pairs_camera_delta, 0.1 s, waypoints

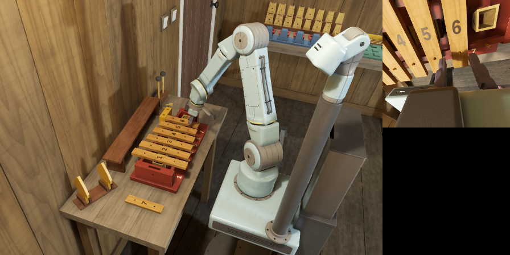R -2 -29 1396, -24 72 65, 32 -57 75, 40. Base. Camera 979, 5 -78 -62

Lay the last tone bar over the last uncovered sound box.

position x=-26 y=+18 z=-63 rotation rx=-0.1 ry=-0.1 rz=+0.0 | base forward=+0 left=+0 turn_left=+0.0
